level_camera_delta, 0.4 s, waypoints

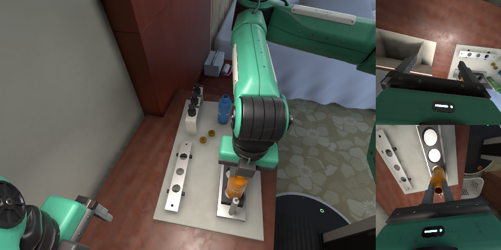R 98 446 200, 0 100 0, 97 0 -23, 24. L -191 353 25, 0 100 0, 26 0 97, 110. Camera 1414, -6 78 63, 100 7 0

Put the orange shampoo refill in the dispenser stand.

R498504503500500500476 L500500500500500500500
